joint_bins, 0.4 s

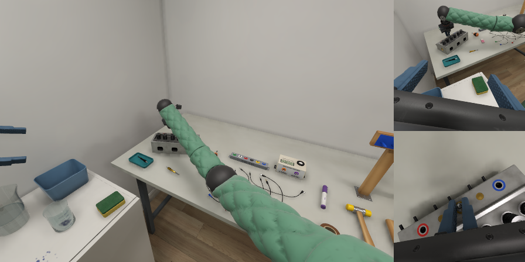R joints 61 -3 -25 49 -2 -96 51, 1087 -94 86, 29 -31 -90, -58 -81 9, 11. L joints 15 65 4 116 -67 61 -58, 687 417 328, 45 -81 -39, -88 -33 -33, 110. Torso joints 672. Camera 151 -12 635, 84 -18 -51, -21 -98 1

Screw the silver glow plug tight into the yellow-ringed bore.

144 117 128 90 110 118 172 0 128 128 128 128 128 128 128 255 128
